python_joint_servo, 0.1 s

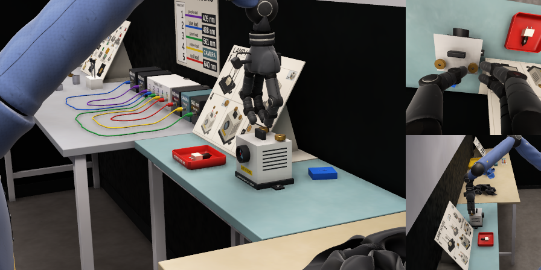R joints 135 3 -125 85 -62 47 72, 793 93 148, 1 0 -100, -15 99 0, 25, tips 0 -24 177, 15 23 178, -15 23 178. Torso joints 449. Base. Camera 170 -1401 525, 29 92 -25, 95 -31 -3
arm.servo_j([2.356, 0.053, -2.184, 1.490, -1.082, 0.812, 1.250])
arm.gripper.move(0.025)
arm.move_thumb(0.000, -0.024, 0.177)
arm.move_index(0.015, 0.023, 0.178)
arm.move_middle(-0.015, 0.023, 0.178)
torso.move(0.449)
base.move(0.000, 0.000, 0.000)

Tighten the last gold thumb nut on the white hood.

arm.servo_j([2.398, 0.029, -2.259, 1.504, -0.970, 0.855, 0.878])
